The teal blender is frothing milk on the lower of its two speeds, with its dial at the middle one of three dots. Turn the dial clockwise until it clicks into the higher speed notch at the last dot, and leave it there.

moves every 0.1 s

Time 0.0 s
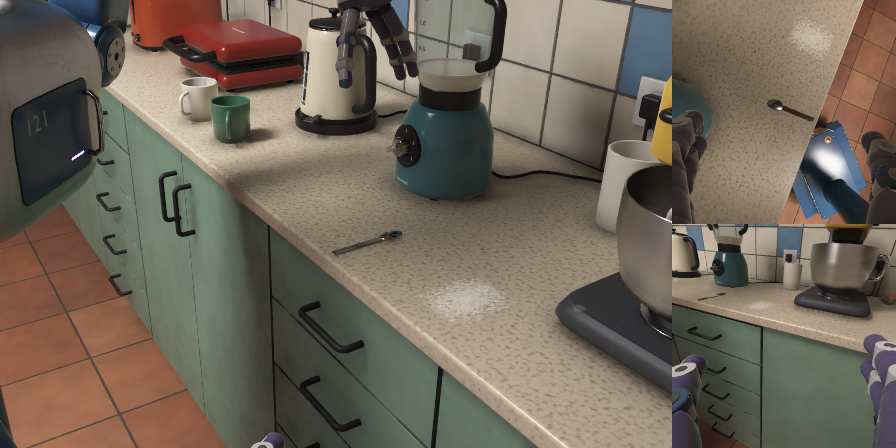C527 R501604351556513582583487445126t500425646i512574647m488574647e416540340 L514561493521593470438488422126t500575645i512426647m488426647e421482532

R497498500 L498500501
hold
hold
hold
L498499501
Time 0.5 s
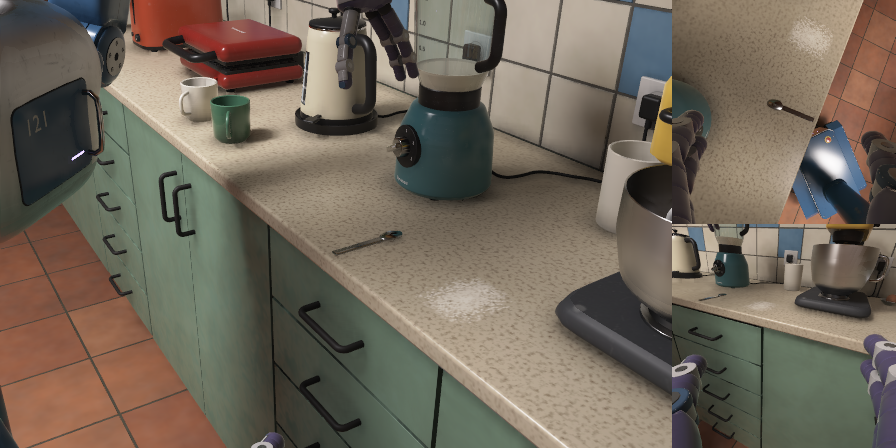C527 R501604350556514581582487445126t500425646i512574647m488574647e416541340 L514561493520593470438488422126t500575645i512426647m488426647e422482532

hold
hold
hold
hold
hold
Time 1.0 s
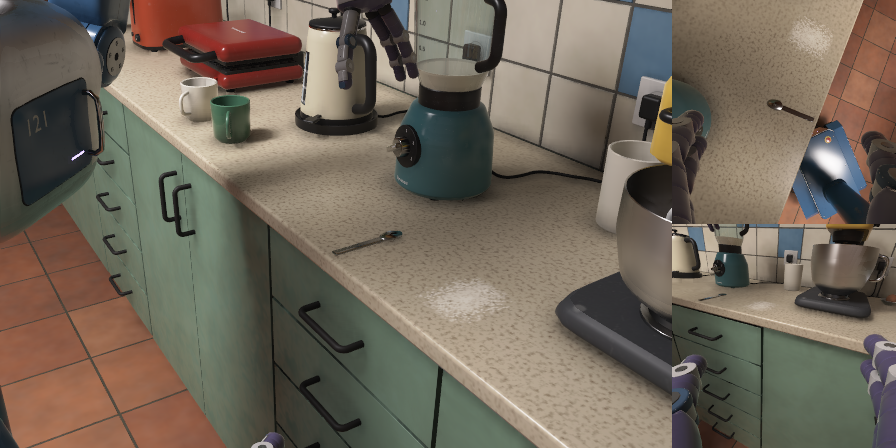C527 R501604350556514581582487445126t500425646i512574647m488574647e416541340 L514561493520593470438488422126t500575645i512426647m488426647e422482532

hold
hold
hold
hold
hold
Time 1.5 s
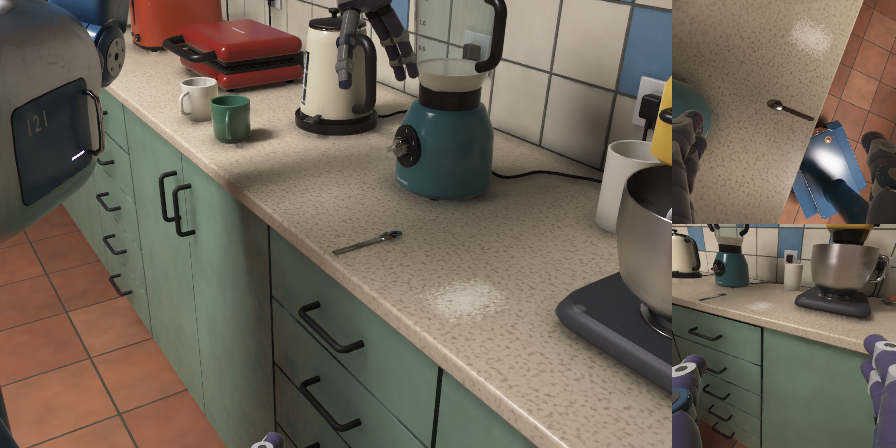C527 R501604350556514581582487445126t500425646i512574647m488574647e416541340 L514561493520593470438488422126t500575645i512426647m488426647e422482532

hold
hold
hold
hold
hold
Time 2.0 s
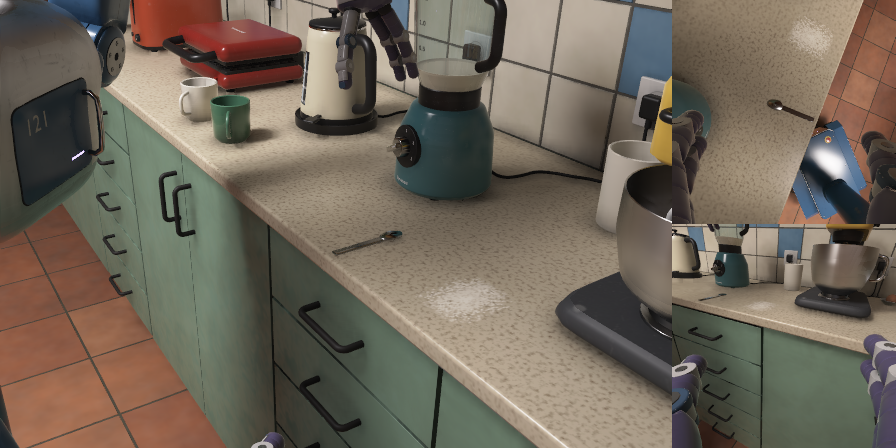C527 R501604350556514581582487445126t500425646i512574647m488574647e416541340 L514561493520593470438488422126t500575645i512426647m488426647e422482532

hold
hold
hold
hold
hold
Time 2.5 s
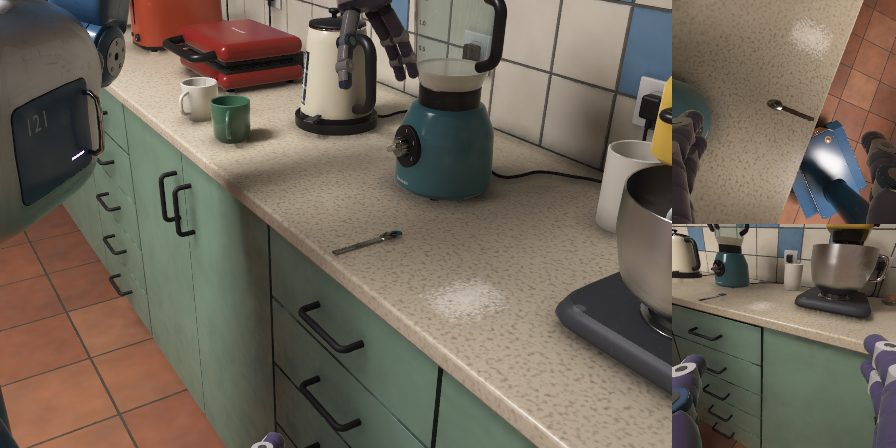C527 R501604350556514581582487445126t500425646i512574647m488574647e416541340 L514561493520593470438488422126t500575645i512426647m488426647e422482532

hold
hold
hold
hold
hold
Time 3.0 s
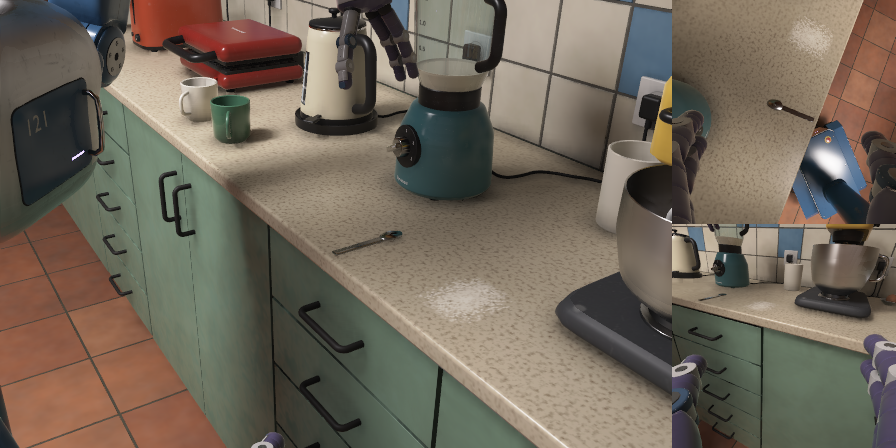C527 R501604350556514581582487445126t500425646i512574647m488574647e416541340 L514561493520593470438488422126t500575645i512426647m488426647e422482532

hold
hold
hold
hold
hold
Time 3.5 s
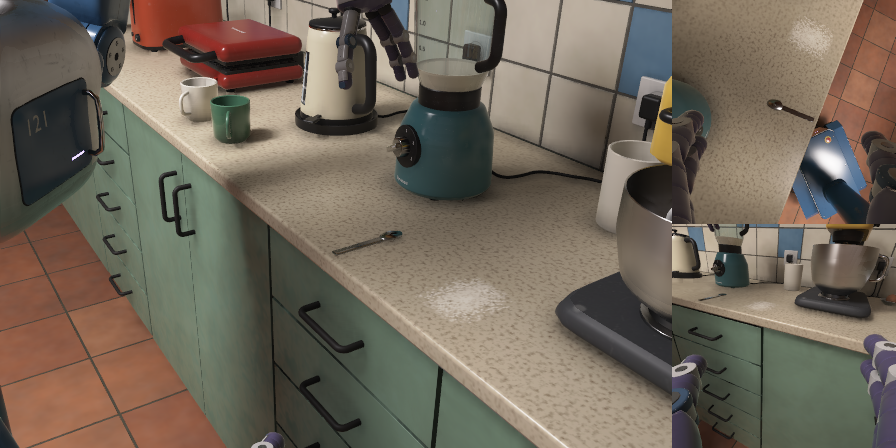C527 R501604350556514581582487445126t500425646i512574647m488574647e416541340 L514561493520593470438488422126t500575645i512426647m488426647e422482532

hold
hold
hold
hold
hold
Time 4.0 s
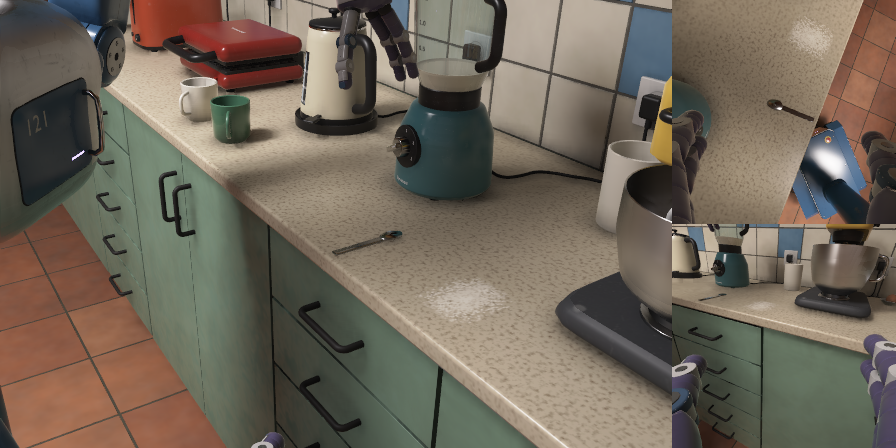C527 R501604350556514581582487445126t500425646i512574647m488574647e416541340 L514561493520593470438488422126t500575645i512426647m488426647e422482532

hold
hold
hold
hold
hold
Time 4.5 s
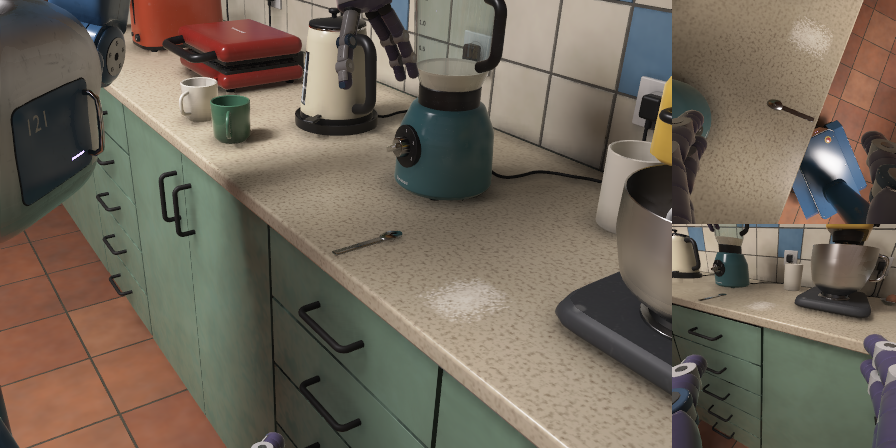C527 R501604350556514581582487445126t500425646i512574647m488574647e416541340 L514561493520593470438488422126t500575645i512426647m488426647e422482532

hold
hold
hold
hold
hold
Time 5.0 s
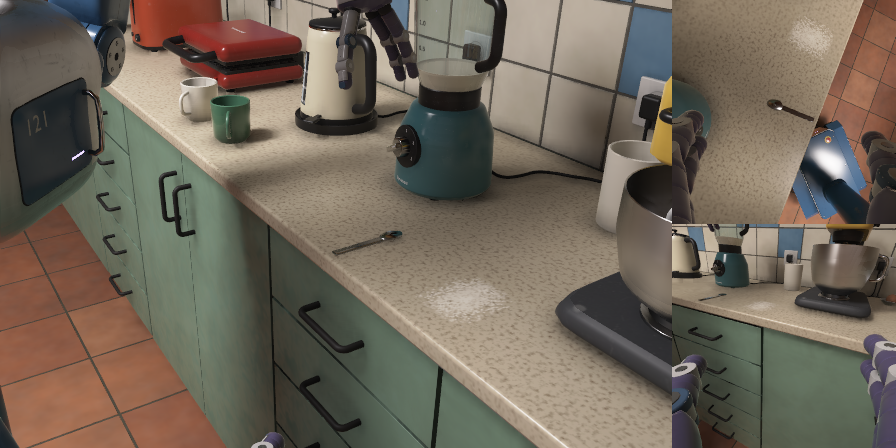C527 R501604350556514581582487445126t500425646i512574647m488574647e416541340 L514561493520593470438488422126t500575645i512426647m488426647e422482532

hold
hold
hold
hold
hold
